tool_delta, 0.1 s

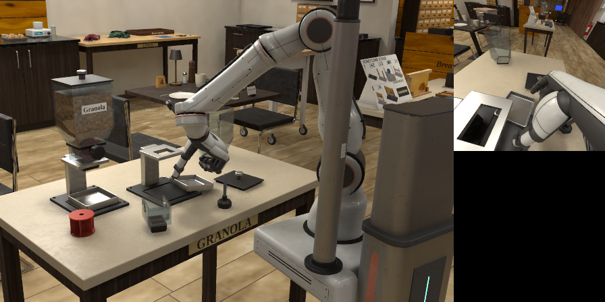R -85 574 1530, -34 89 30, 76 8 64, 85, tips 21 -6 177, 21 138 178, 9 62 106, -14 57 94, -30 55 85. Camera 1506, 1 31 95, 100 -3 0

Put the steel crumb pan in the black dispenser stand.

R498510497501500504499t500500500i500500500m500500500r500500500l500500500
